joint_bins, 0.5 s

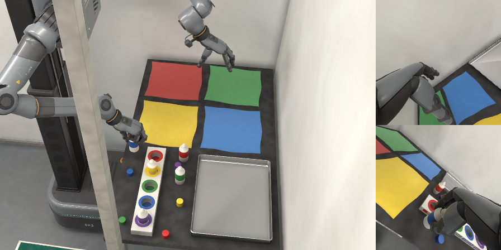R joints -41 59 -28 128 -17 -38 67, 306 -284 116, 0 0 -100, 100 0 0, 30, tips 17 23 123, 25 68 124, 6 70 124, -13 42 57. L joints 79 29 -68 81 -132 77 -111, 602 -75 345, 0 0 -100, -100 0 0, 96, tips 17 13 122, 29 -106 123, 6 -107 125, -18 -107 121. Torso joints 842. Base. Camera 587 -1446 1492, -4 68 -74, 100 9 2

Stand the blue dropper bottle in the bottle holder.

107 165 172 109 162 174 136 40 128 128 128 128 128 128 128 128 128 128 128 128 128 128 128 128 128 128 128 255 128 128 128 128 128 128 128 128 128 128 128 128 129 128 128 128
